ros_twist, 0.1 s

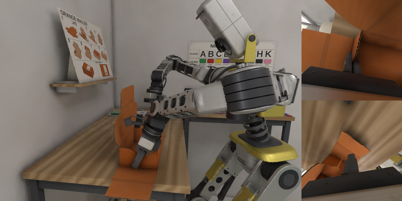R 381 -165 93, 12 16 -98, -83 -53 -19, 0. L 482 145 18, 39 -10 -91, -25 -97 0, 3. Base. Camera 505 743 349, -12 -98 -18, -99 12 1

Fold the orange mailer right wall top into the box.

right_twist: {linear: {x: -0.006, y: -0.010, z: 0.009}, angular: {x: 0.05, y: 0.04, z: 0.17}}
right_gripper: {position: 0.000}
left_twist: {linear: {x: 0.000, y: 0.000, z: 0.000}, angular: {x: 0.00, y: 0.00, z: 0.00}}
left_gripper: {position: 0.000}
cmd_vel: {linear: {x: 0.000, y: 0.000}, angular: {z: 0.00}}
